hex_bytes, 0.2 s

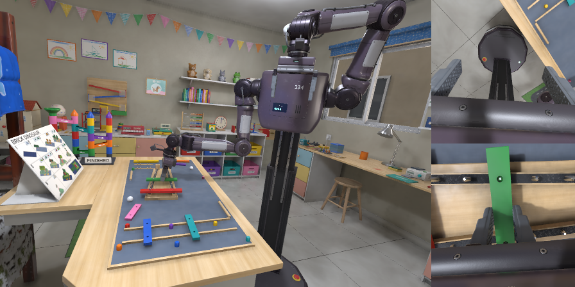R -238 426 1041, -20 98 -6, -24 0 97, 25. L 254 -39 731, 0 100 0, -91 0 41, 110. Base. Camera 484, 2 20 98, 100 -10 0

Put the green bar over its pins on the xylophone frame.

7FB807838800800800FFF800800800800800800000800800800
